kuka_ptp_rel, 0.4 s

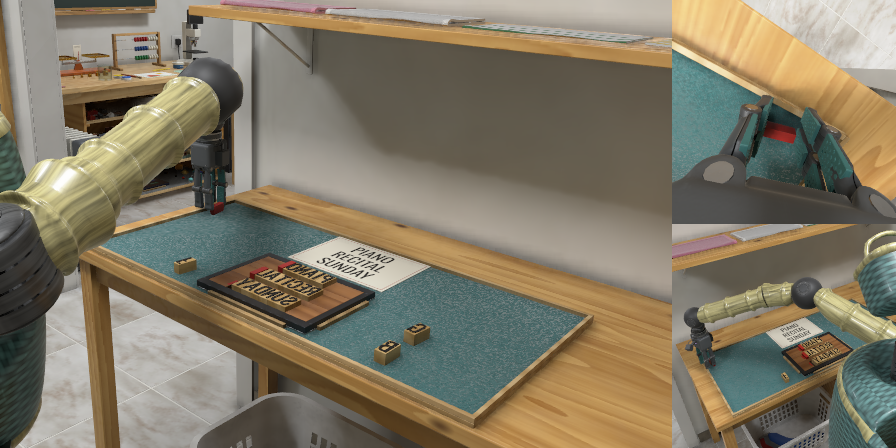R joints 109 -20 56 51 -49 -73 -50, 797 369 42, 1 0 -100, 95 32 1, 39. Torso joints 501. Camera -206 -1054 601, 67 66 -34, 71 -70 4

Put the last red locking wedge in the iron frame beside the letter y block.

PTP_REL {A1 1.78, A2 0.22, A3 0.55, A4 -0.02, A5 1.12, A6 -1.68, A7 -0.36}
GRIP(29.1)
